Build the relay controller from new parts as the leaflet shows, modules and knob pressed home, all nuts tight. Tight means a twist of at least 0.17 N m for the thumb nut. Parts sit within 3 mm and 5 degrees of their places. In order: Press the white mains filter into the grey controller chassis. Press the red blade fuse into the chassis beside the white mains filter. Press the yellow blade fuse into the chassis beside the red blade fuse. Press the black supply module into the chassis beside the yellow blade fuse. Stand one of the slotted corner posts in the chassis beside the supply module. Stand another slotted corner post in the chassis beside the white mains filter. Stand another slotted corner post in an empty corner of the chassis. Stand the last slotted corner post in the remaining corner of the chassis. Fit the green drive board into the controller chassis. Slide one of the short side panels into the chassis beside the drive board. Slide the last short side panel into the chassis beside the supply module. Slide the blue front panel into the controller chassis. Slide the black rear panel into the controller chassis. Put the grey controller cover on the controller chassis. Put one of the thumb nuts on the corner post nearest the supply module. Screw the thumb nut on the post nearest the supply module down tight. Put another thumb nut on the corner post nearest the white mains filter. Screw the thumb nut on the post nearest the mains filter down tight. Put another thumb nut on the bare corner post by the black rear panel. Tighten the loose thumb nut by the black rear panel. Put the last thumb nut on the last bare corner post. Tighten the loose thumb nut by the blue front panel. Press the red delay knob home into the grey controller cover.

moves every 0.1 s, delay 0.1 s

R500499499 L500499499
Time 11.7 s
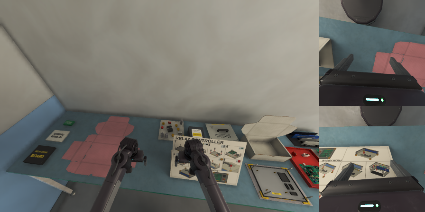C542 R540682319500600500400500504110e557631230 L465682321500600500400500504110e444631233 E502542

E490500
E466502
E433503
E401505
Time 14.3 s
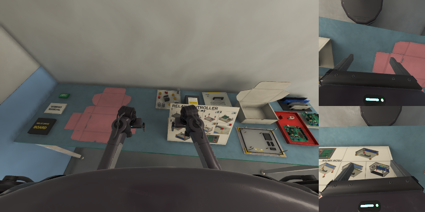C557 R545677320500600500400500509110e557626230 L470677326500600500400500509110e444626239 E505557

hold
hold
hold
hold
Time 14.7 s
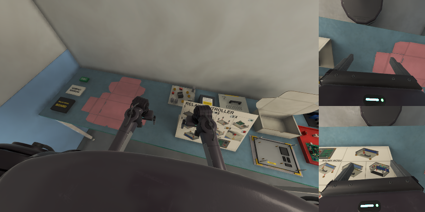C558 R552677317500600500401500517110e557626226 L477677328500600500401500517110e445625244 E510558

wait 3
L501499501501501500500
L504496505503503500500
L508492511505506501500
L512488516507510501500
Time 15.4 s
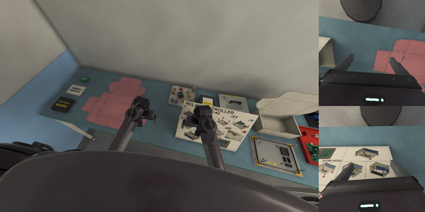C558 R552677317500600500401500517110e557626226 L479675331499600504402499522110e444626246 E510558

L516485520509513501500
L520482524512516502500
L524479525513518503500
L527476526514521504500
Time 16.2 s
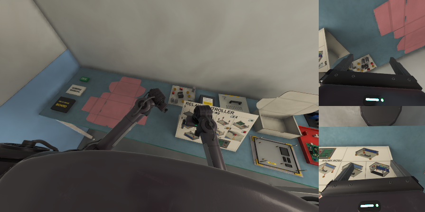C558 R552677316500600500401500517110e557625226 L502657352504590544436468570110e434621268 E510558

L528481513516531511500
L523485511516532512500e480477538
L515489510515532512500e477472539
L505494510512531513500e476468536
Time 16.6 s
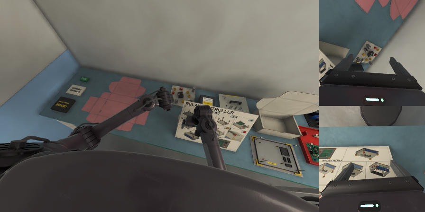C558 R552677316500600500401500517110e557625226 L512650358514578561482442579110e424611285 E510558

L495498511510528514500e477465532
L484500511507526514500e476461528
L473503511504523514500e475459524
L462504512501520515500e475457520
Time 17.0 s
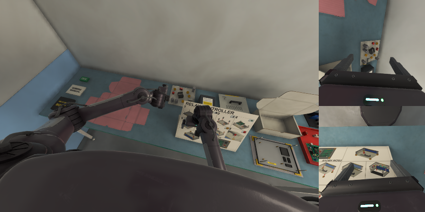C558 R552677316500600500401500517110e557625225 L506651363522575562527434570110e413594298 E510558

L451505511498516515500e475457514
L441505509496513515500e475456508
L434504505493509515500e476459503
L428501502491506514500e478460499
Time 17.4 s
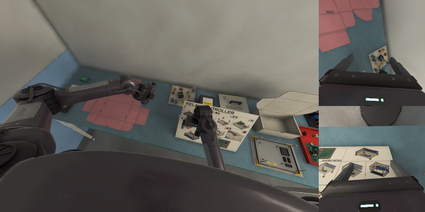C558 R552677316500600500401500517110e557625225 L481653368516583553555448565110e401575301 E510558

L425499497490503512500e478462494
L425496492489499510500e479465490
L428494486487497508500e481471487
L433493482487495506500e483477485
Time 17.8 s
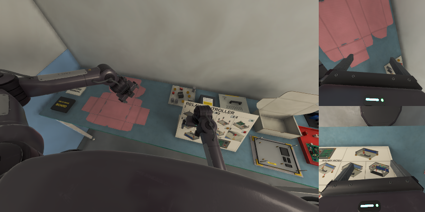C558 R552677316500600500401500517110e557625225 L447652365503592538562469572110e390559296 E510558

L439493478487494505500e485480485
L446492474488493503500e487482484
R501500499 L454493472489493501500e488486483
L462494472489493500500e489492485
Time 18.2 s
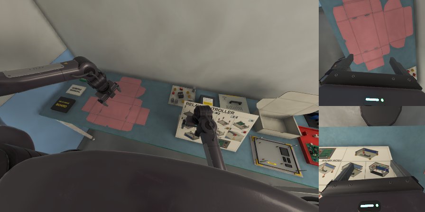C558 R553677316500600500401500517110e557625225 L423649354496598520556485582110e383551287 E510558

L469494473490493499500e493493486
L475495474491493498500e494494487
L482496477492494498500e494496489
L487496480494495498500e497498492
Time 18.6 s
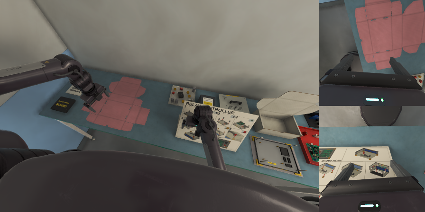C558 R553677316500600500401500517110e557625225 L411647343498600506547496588110e379549280 E510558

L491497484495496498500e497498494
L494498488496497498500e499499497
L497499492
hold
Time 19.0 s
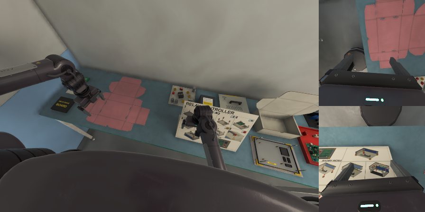C558 R553677316500600500401500517110e557626226 L408647338500600500542500591110e378549277 E510558

L501498499
hold
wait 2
L501499499500499500500
R501499497 L499499498
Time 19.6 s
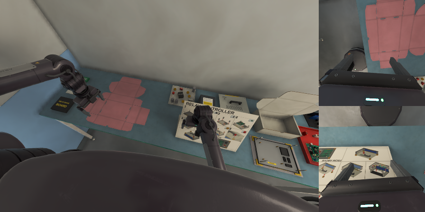C558 R553677316500600500401500517110e557626225 L408647338500600500542500591110e378549277 E510558

R503499493 L495500495500498500500
R506500486 L489500490500495500500
R510500477 L480501483500492500500
R517499471 L471502477500489500500
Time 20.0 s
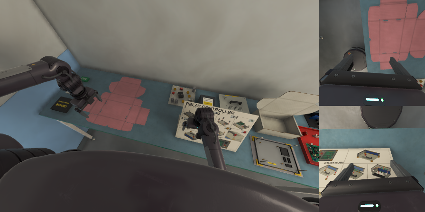C558 R555677310500600500401500517110e557625219 L402648334500600500535500594110e375550271 E510558

R528499469 L464503471500486500500
R539500473 L460504468500483500500
R546500480 L459505467500483501500
R550500486 L460505467500483501500
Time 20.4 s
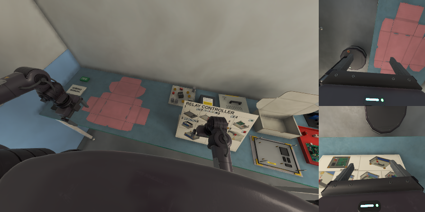C558 R571677300500600500401500517110e553624211 L385650322500600500512500599110e372554255 E510558

R550500488 L462505466500483500500
R550500487 L463504464500483500500e500499466
R550500485 L463503462500483501500e502498467
R549499483 L464503460500483501500e504501467
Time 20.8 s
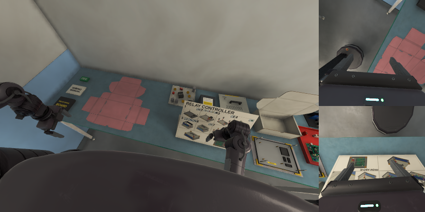C558 R593677294499600500401500517110e549624215 L368652306500600500485500599110e372555238 E510558

R548499480 L465504460500482500500e505503471
R548500479 L466505459500482500500e506503473
R547500478 L468504458500483500500e507502474
R543500478 L469504457500483500500e508501475
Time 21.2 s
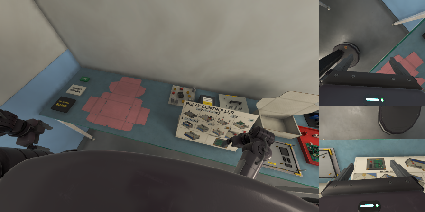C558 R614677286499600500401499517110e550625223 L352654289500600500459500591110e375556225 E510558

R537500481 L471504457500483501500e507500479
R529500485 L473504458500485501500e507500481
R519499489 L476503463500487500500e506501486
R511499493 L482502471500489500500
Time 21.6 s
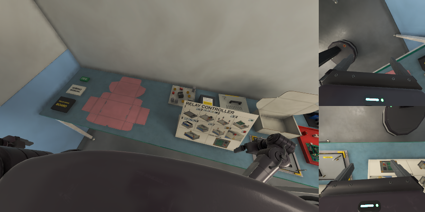C558 R626677279500600500401500517110e553625227 L339656271500600500439500579110e378556216 E510558

R505500497 L489501481500492500500
L494501489
L498500495500499501500
hold
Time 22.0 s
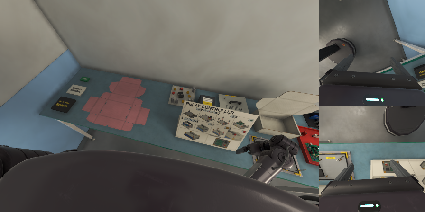C558 R627677279500600500401500517110e554625227 L336657265500600500433500574110e379556214 E510558

hold
L501499499500500500500
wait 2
R501500498
hold
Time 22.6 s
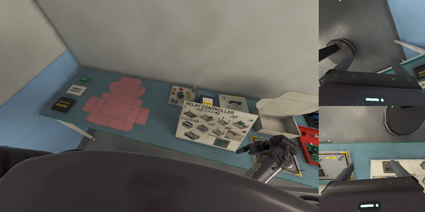C558 R627677279500600500401500517110e554625227 L336657265500600500433500574110e379556214 E510558

hold
hold
B501499499
B504497493
B510492484
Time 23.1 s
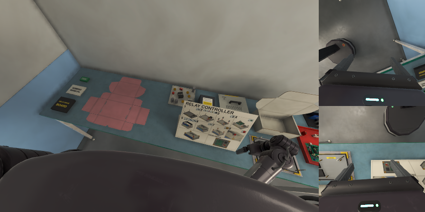C558 R628677279500600500401500517110e554626228 L336657266500600500433500574110e380557215 E510558

L502498501 B516487474
B521483465
B526478456
B530474449
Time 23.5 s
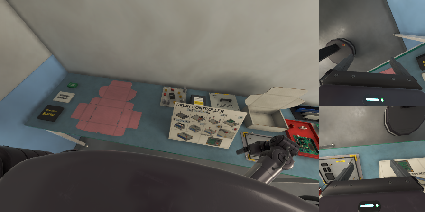C558 R628677279500600500401500517110e555626228 L337657266500600500433500574110e380556214 E510558

B534470442
B537468436
B540465431
B542462427
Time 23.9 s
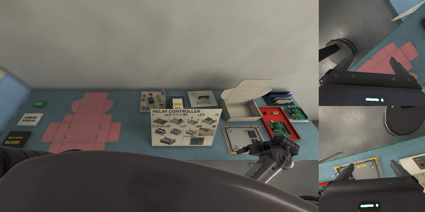C558 R628677278500600500401500517110e555625227 L336657266500600500433500574110e380556214 E510558

B544460424
B545460421
B545459421
B545459422
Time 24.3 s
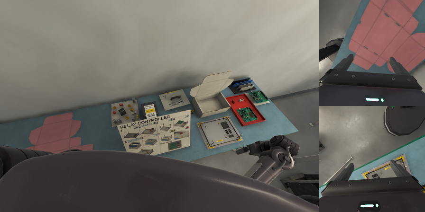C558 R628677278500600500401500517110e554625226 L336657265500600500433500574110e379556213 E510558

B545460423
B543462425
B540464429
B537467435
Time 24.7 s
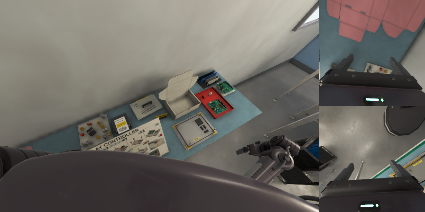C558 R627677278500600500401500517110e553625226 L336657265500600500433500574110e379556213 E510558

B534470441
B531473447
B527478455
B522482463
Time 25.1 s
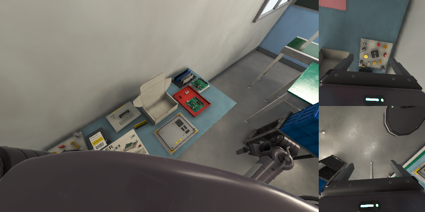C558 R627677278500600500401500517110e553625226 L335657265500600500433500574110e378556214 E510558

B517487472
B511491481
B505496491
hold
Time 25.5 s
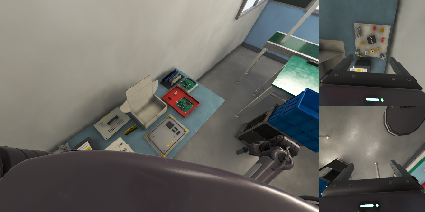C558 R627678278500600500401500517110e552625226 L335657265500600500433500574110e378556213 E510558

hold
hold
hold
hold
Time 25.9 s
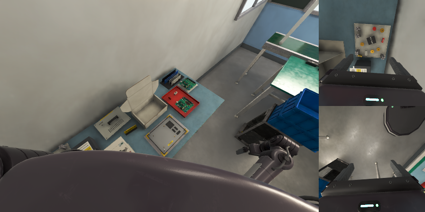C558 R628677279500600500401500517110e554626228 L336657266500600500433500574110e379556215 E510558

hold
hold
hold
hold
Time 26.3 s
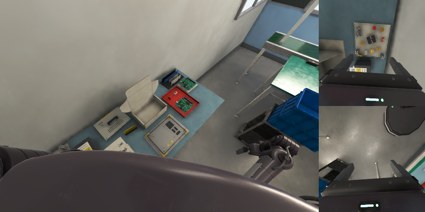C558 R627677278500600500401500517110e554625227 L336657265500600500433500574110e379556214 E510558

hold
R501502499 L501501499
R502508499e500508500 L501507499e500508500
R501516499e500517500 L501515499e500517500
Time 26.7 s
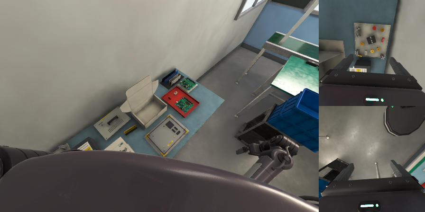C558 R628678278500600500401500517110e554625227 L336658265500600500433500574110e379557214 E510558

R500522499e500521500 L501521499e500521501
R501525499e500520499 L501523499e499521502
R501524499e500520499 L501523499e499521502
R501520499e500520500 L501520499e500521500
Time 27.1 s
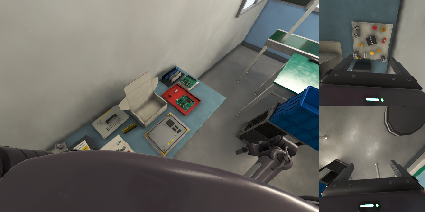C558 R627679278500600500401500517110e554625227 L336659266500600500433500574110e379557215 E510558

R501519499e500520500 L501518499e500520500
R501520499e500520500 L501518498e500520500
R500520499e500520500 L501519498e500520500
R500519499e500520500 L501519499e500520500
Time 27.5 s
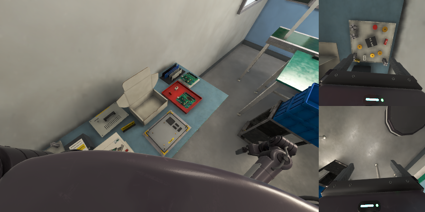C558 R627679278500600500401500517110e554625227 L336659265500600500433500574110e379557215 E510558

R501516500e500520500 L500515499e500519500
R501509500e500516501 L500508499e500514499
R501502499
hold
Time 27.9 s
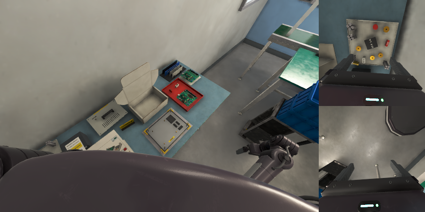C558 R628677278500600500401500517110e554625227 L336657265500600500433500574110e379556214 E510558

hold
hold
hold
L502500500500500500460
L503501500500499500460
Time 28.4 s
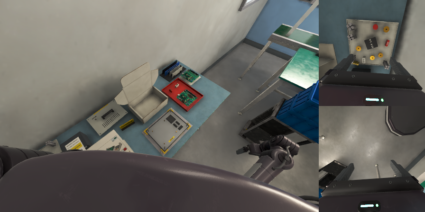C558 R627677279500600500401500517110e554625227 L336657265500600500433500574110e379556214 E510558

L504502500500499500460
L505503500
L507504500500499500500
L509505501500499500460
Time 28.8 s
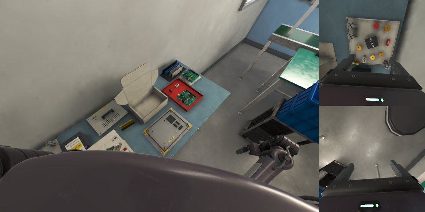C558 R627677279500600500401500517110e554625227 L338658266500600500432500573093e379557214 E510558

L511507501500499500460
L513509502500499500460
L514510503501499500468
L515511503
